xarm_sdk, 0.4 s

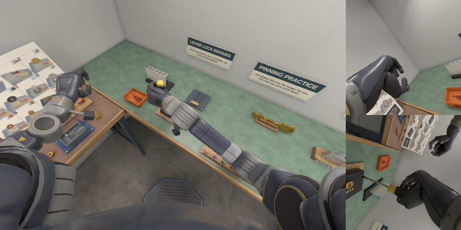R 503 83 187, 92 -5 -39, 4 100 -3, 25, tips 15 25 124, 21 64 126, 4 66 125, -12 64 121, -28 62 109. L 478 364 250, 76 4 -64, -64 -3 -77, 6, tips 18 -32 107, 18 -62 108, 7 -43 74, -10 -40 66, -21 -39 60. Base. Head 3 58. Camera 101 5 636, 53 3 -85, 5 -100 0
right.set_servo_cartesian([503.0, 82.7, 187.3, -175.3, 66.9, -177.7])
right.set_gripper_position(221)
right.move_thumb(14.9, 24.9, 124.4)
right.move_index(20.9, 64.3, 125.5)
right.move_middle(4.2, 65.6, 124.9)
right.move_ring(-12.1, 64.0, 121.2)
right.move_little(-27.7, 62.0, 109.3)
left.set_servo_cartesian([478.0, 363.7, 250.2, -130.0, -0.2, -87.2])
left.set_gripper_position(52)
left.move_thumb(17.7, -32.0, 106.8)
left.move_index(17.8, -62.3, 108.0)
left.move_middle(6.6, -43.5, 74.3)
left.move_ring(-10.0, -39.9, 65.9)
left.move_little(-21.1, -39.0, 59.6)
base.move(0.0, 0.0, 0.0)
head.move(3.1, 58.0)

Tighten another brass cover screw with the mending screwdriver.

right.set_servo_cartesian([502.6, 84.0, 186.5, -176.2, 66.9, -189.8])
right.set_gripper_position(92)
right.move_thumb(16.9, 59.8, 111.3)
right.move_index(20.1, 45.0, 118.5)
right.move_middle(4.8, 57.1, 121.8)
right.move_ring(-12.4, 61.1, 120.3)
right.move_little(-27.8, 60.4, 109.1)
left.set_servo_cartesian([478.0, 364.2, 250.1, -130.0, -0.2, -87.2])
left.set_gripper_position(55)
left.move_thumb(17.7, -31.9, 106.8)
left.move_index(17.6, -62.0, 107.9)
left.move_middle(6.6, -43.6, 74.5)
left.move_ring(-10.1, -39.8, 65.9)
left.move_little(-20.8, -39.0, 59.5)
